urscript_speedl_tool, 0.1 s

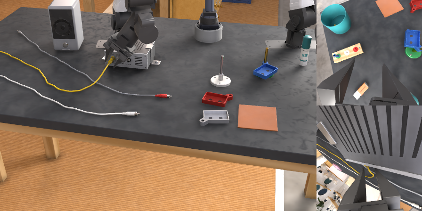R -154 610 1198, -60 79 -11, 78 55 -29, 28. L 490 553 1132, -25 83 -50, -71 20 68, 75. Camera 650, -1 54 84, 100 1 0

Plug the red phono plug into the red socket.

speedl(in_tool([-0.102, 0.038, -0.126, -0.23, -0.01, 0.80]), a=5) # right
rq_move(161) # right
speedl(in_tool([0.000, 0.000, 0.000, 0.00, 0.00, 0.00]), a=5) # left
rq_move(0) # left
